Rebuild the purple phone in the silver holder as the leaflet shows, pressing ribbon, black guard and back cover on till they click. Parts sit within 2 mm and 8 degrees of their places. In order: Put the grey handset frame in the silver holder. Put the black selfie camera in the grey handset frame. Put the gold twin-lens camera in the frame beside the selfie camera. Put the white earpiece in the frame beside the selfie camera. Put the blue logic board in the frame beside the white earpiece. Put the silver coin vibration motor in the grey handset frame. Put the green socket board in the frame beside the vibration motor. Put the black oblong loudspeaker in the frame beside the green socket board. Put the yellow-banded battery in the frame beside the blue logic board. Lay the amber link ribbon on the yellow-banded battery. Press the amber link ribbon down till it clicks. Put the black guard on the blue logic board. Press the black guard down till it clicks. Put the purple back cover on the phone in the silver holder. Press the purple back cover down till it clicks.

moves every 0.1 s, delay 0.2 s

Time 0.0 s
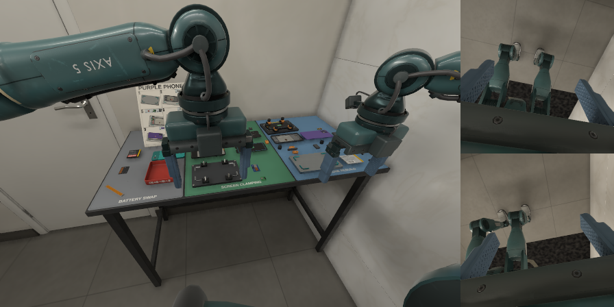C536 R567569323500600501598500520110e620505270 L492558309500600500598500520110e421517292 E489536

hold
L490500498
L474500495
L459500493
L450500491
L447500490
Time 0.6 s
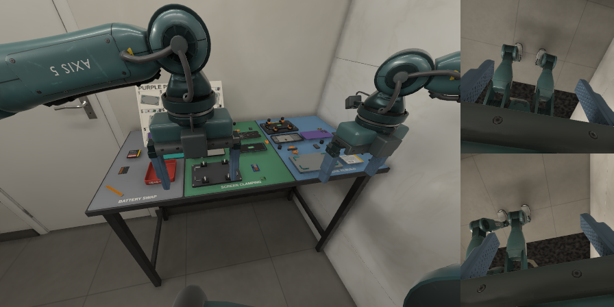C536 R567569323500600501598500520110e620505270 L484558308500600500598500520110e416517291 E489536

L446500490e455505469
L445499490e456497461
L446499490e460499459
L447499490e464506460
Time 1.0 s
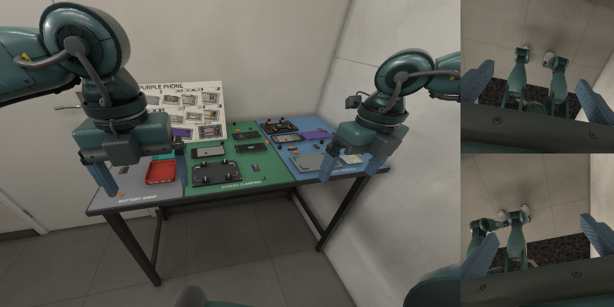C536 R567568323500600501598500520110e621505270 L459558303500600500598500520110e392520275 E489536

L446500490
L446500490
L446500491
L447500491
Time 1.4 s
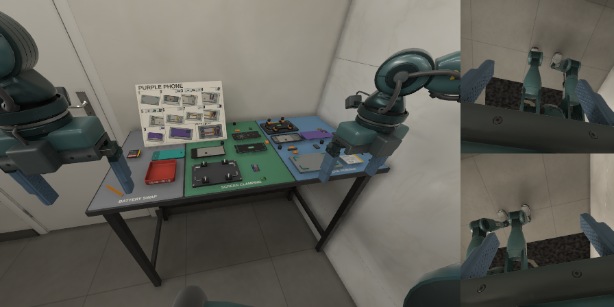C536 R567569323500600501598500520110e621505270 L439558299501600500598499520110e380523262 E489536

L449500491
L455500492
L462500493
L472500495
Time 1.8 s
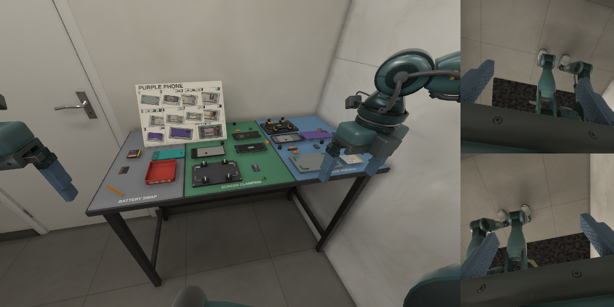C536 R567569323500600501598500520110e621505270 L417558295500600500598500520110e371530245 E489536

L480500497
L489500498
hold
L499499500
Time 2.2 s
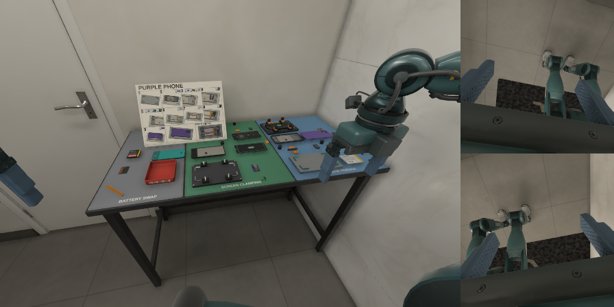C536 R567569323500600501598500520110e621505270 L406558292500600500598500520110e368533236 E489536

hold
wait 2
B501500500
B506497500
B516493500
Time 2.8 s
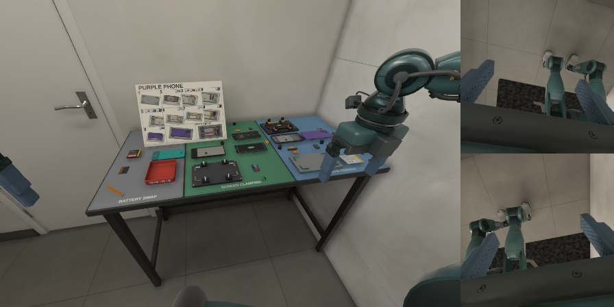C536 R567569323500600501598500520110e620505270 L405558292500600500598500520110e368533235 E489536

B528488500
L501501503 B539483500
B548479499
B554476499
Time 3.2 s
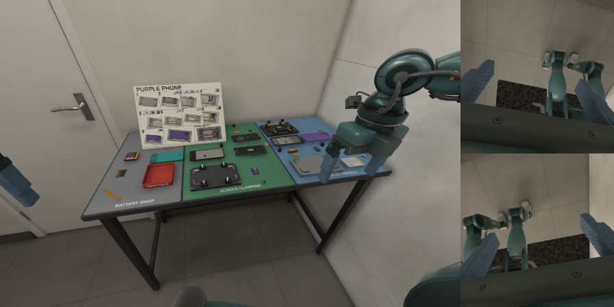C536 R567568323500600501598500520110e621505273 L405558292500600500598500520110e369533238 E489536

B558475499
B560474500
B560474500
B557475500
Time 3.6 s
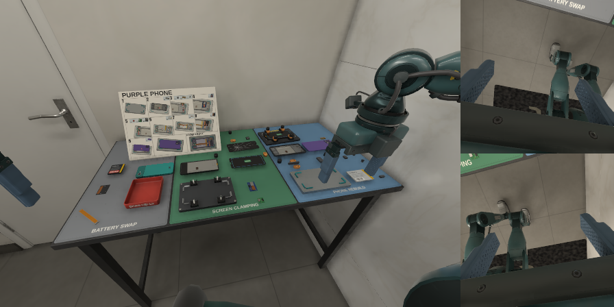C536 R567569323500600501598500520110e620505270 L405558292500600500598500520110e368533235 E489536

B553477499
B546479499
B538483500
B528488500
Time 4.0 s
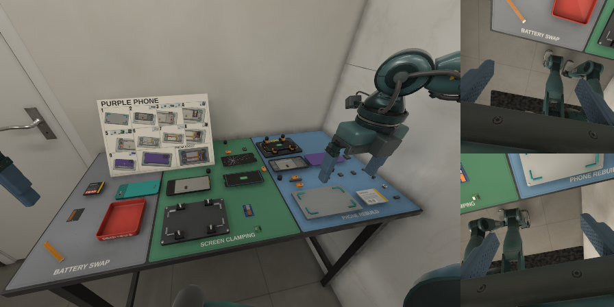C536 R567569323500600500598500520110e620505269 L405558292500600500598500520110e368533235 E489536

B517493500
B507497500
hold
hold
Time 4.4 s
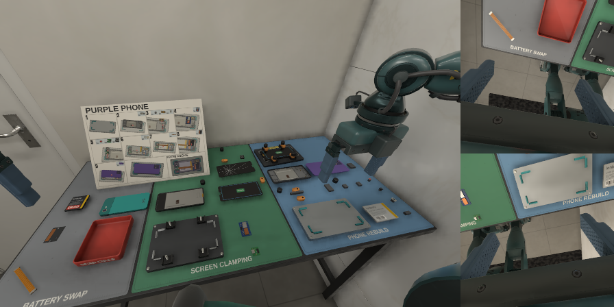C536 R567569323500600500598500520110e620505269 L405558292500600499598500520110e368533235 E489536

hold
hold
hold
E490504
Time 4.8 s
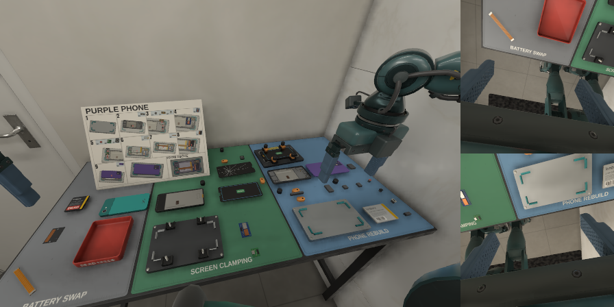C536 R567569323500600501598500520110e621505270 L405558292500600500598500520110e368533235 E489536

E466514
E438526
E422533
E429530
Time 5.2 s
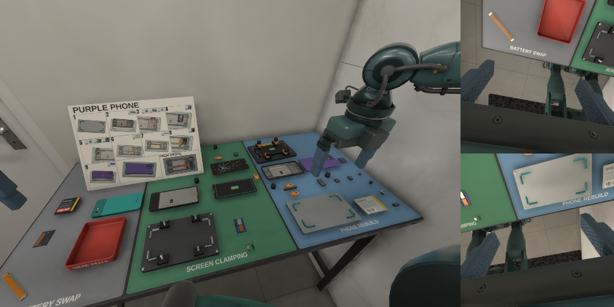C538 R560568328500600501596500527110e617504278 L401557286500600500596500527110e368532226 E485538

E453519
hold
hold
hold
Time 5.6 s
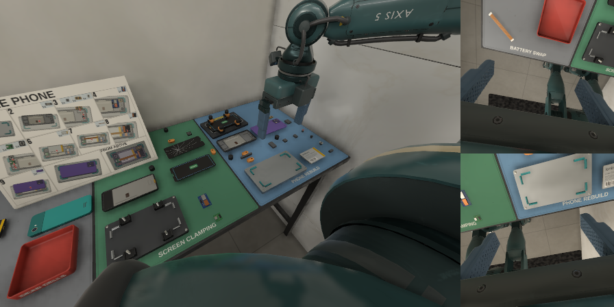C544 R531566341499600500585500552110e599502309 L389555257500600500586500552110e374530191 E469545

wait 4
R501500500500501500500
R503500501500502500500
R505499503500505501500
R508499504501507501500
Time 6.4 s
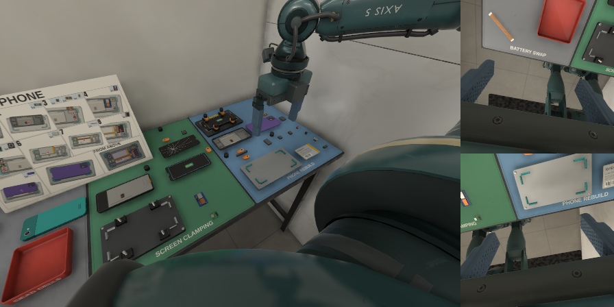C545 R530565342499600500585500553110e598502311 L389555255500600500585500553110e375530189 E468545

R510499505501509501500e507503494
R512499506500511501500e508503493
R514499506500513501500e511505491
R516500506500514502500e512509491
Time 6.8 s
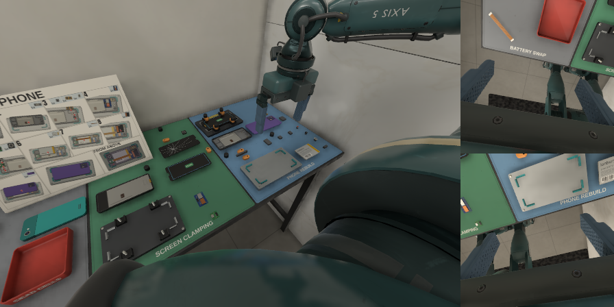C545 R533565343498600501589501545110e601504309 L389555255500600500585500553110e375530189 E468545

R517501506500516503500e513511490
R517503506500518503500e513513491
R516504506499518503500e513516492
R515505505498518503500e512519494
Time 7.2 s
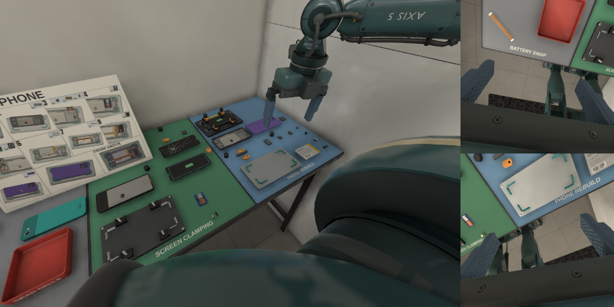C545 R539565346495600502597504525110e606507305 L389555255500600500585500553110e375530189 E468545

R513507504497519503500e512519494
R511509504497520504500e509520496
R509510503497519504500e508522497
R506511503496518503500e507524500
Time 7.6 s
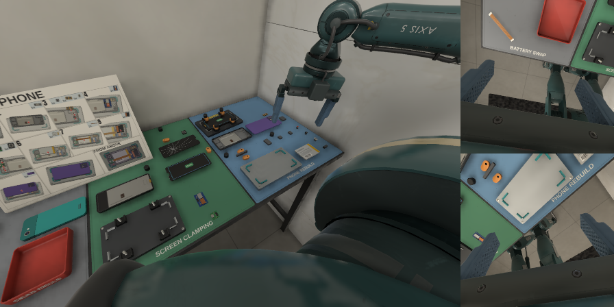C545 R546568348490599501599511493110e612517302 L389555255500600500585500553110e375530189 E468545

R503511503495517503500e504523503
R499512503495516503500e502524505
R496512503495516502500e500523507
R493511503495515501500e498522510
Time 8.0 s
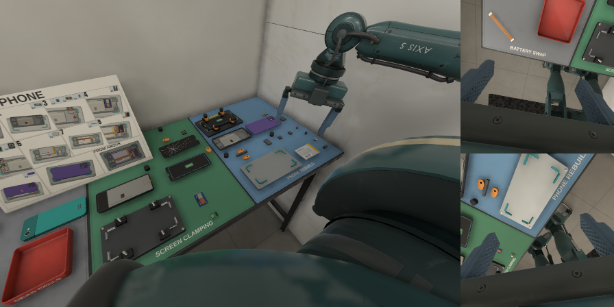C545 R549572350484599498594514469110e614525302 L389555255500600500585500553110e375530189 E468545

R490511502495514500500e495519512
R488510503495512500500e493516514
R487508504496511499500
R487506504497511498500
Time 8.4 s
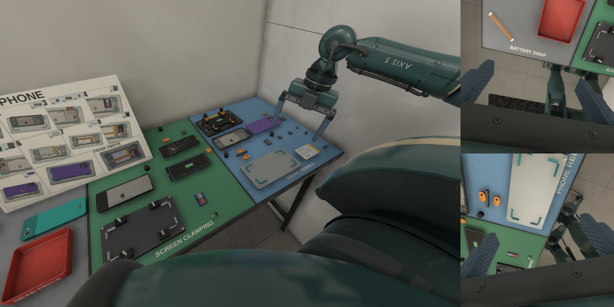C545 R546577351481598495584513448110e613534306 L389555255500600500585500553110e375530189 E468545

R486504504498510497500e489507515 Le501500500
R487502504498509496500e488502515 Le501500500
R487500505499509496500e488499515 Le501500500
R488500505500509495500e488499514 Le501501500
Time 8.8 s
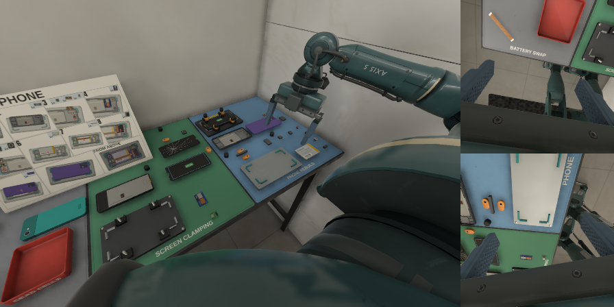C545 R540580352483598492575508434110e609540312 L389555255500600500585500553110e375530189 E468545

R490498505501508495500e488498514
R491497506501507495500e489495511 Le500500500
R493496505502507495500e490494509
R494496505502506495500e491493508 Le500501500
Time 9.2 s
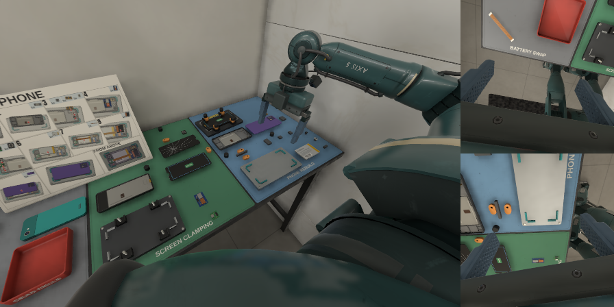C545 R535579354489599493566502425110e604539318 L389555255500600500585500553110e375530189 E468545

R496496505502505496500e491493507
R496495505502505496500e493493506
R497496504502505497500e495494504
R498497503502504497500e495495504
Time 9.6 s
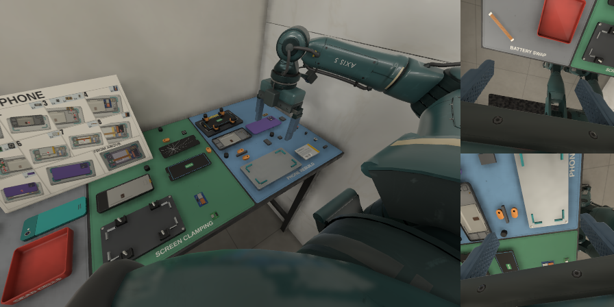C545 R533578357495600497559500419110e600536322 L389555255500600500585500553110e375530189 E468545

R499498502502502498500
R500498501501501499500
R500499501
hold
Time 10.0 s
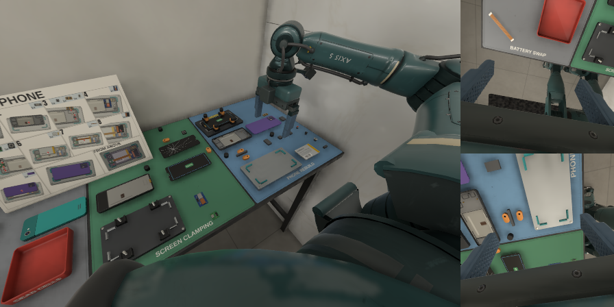C545 R532577358499600500554500416110e597534324 L389555255500600500585500553110e375530189 E468545

hold
hold
R499508496
R498517491500500500478
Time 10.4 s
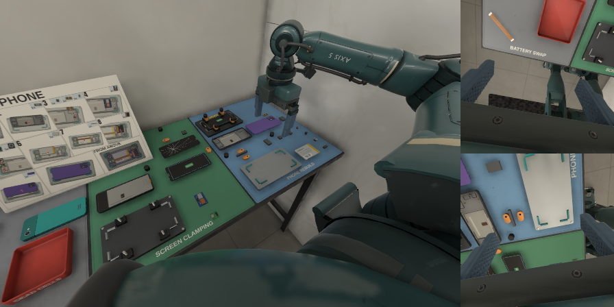C545 R531576358500600500554500416110e597534324 L389555255500600500585500553110e375530189 E468545

R496527486
R495532483
R495533482
R496529484
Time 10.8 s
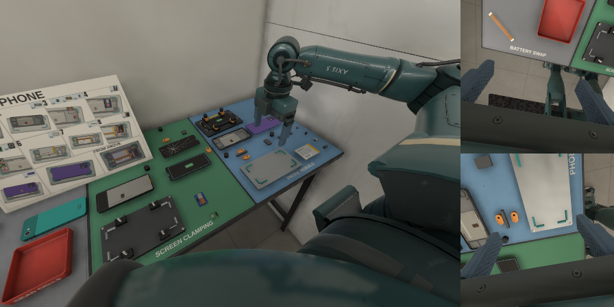C545 R530587353500600500554500416091e599536323 L389555255500600500585500553110e375530189 E468545

R497523488
R497517491
R498509495
hold
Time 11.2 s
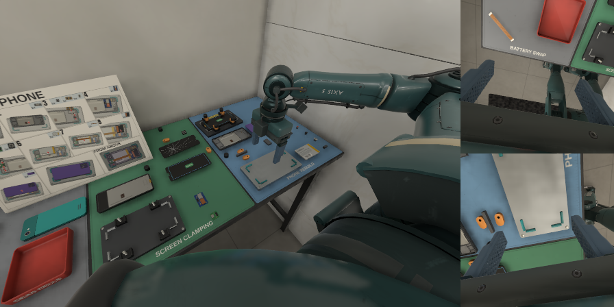C545 R528597348500600500554500416088e599538323 L389555255500600500585500553110e375530189 E468545

R500500500
hold
R499501501
R496502507
R491505516500500499500e488497510 Le500500499
R486507525
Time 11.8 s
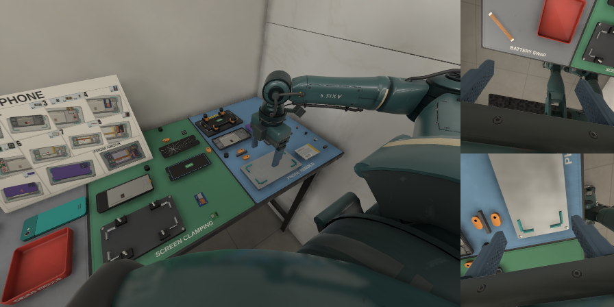C545 R528598348500600500554500416088e599539323 L389555255500600500585500553110e375530189 E468545

R482509532
R479511537
R476512541
R475513544
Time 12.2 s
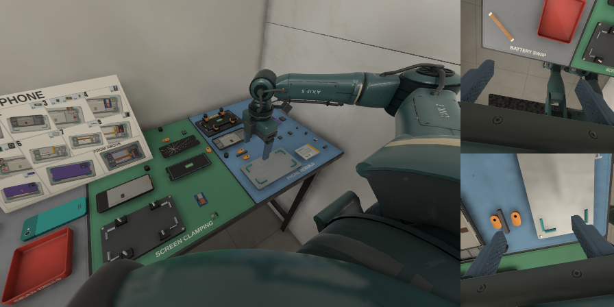C545 R522601359501600499554499416088e591538329 L389555255500600500585500553110e375530189 E468545

R476513543e461503518
R477511541
R478510538
R481510532
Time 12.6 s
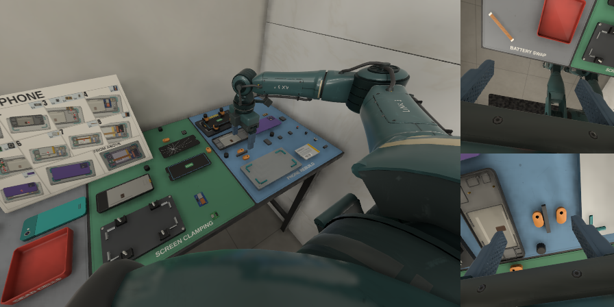C545 R510607379501600499554499416088e572540338 L389555255500600500585500553110e375530189 E468545

R486509526
R490508518
R494507511501500500500
R497504506
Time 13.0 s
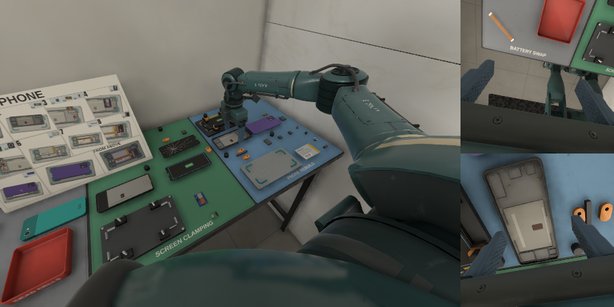C545 R504611389500600499554499416088e561542341 L389555255500600500585500553110e375530189 E468545

hold
hold
hold
R501505500
R501510500
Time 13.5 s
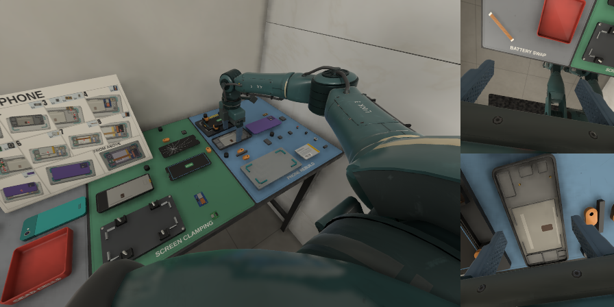C545 R503612391501600500554499416088e557544342 L389555255500600500585500553110e375530189 E468545

R501512500
R500510500
R500506500
hold
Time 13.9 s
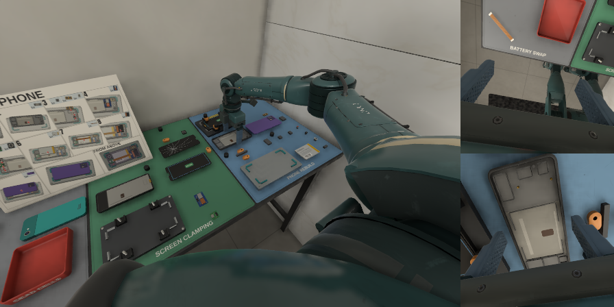C545 R503616391501600500554499416088e557545341 L389555255500600500585500553110e375530189 E468545

hold
hold
R500500500500500500483
hold
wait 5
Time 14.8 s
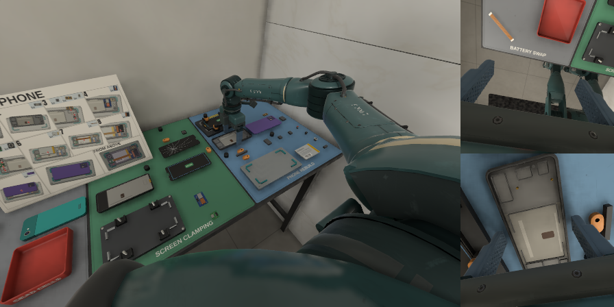C545 R503617391501600500554500416088e556546341 L389555255500600500585500553110e375530189 E468545

hold
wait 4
R500491499
R502483497
R510482489
